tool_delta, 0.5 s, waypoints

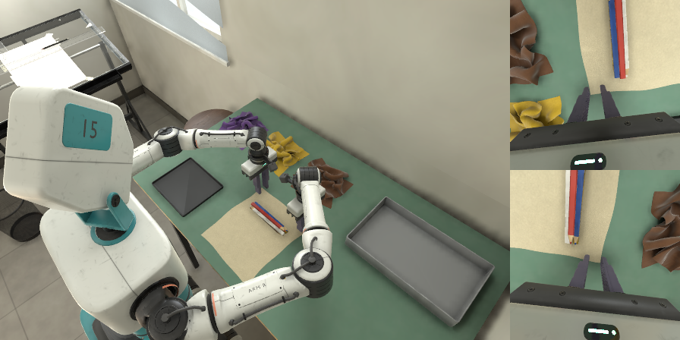R 96 992 590, 0 100 0, 74 0 67, 28. L -48 992 758, 0 100 0, -74 0 -67, 26. Base. Camera 1025, -6 76 65, 100 7 0

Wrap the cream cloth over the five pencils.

R504498521 L496502521500500500500 B500500500
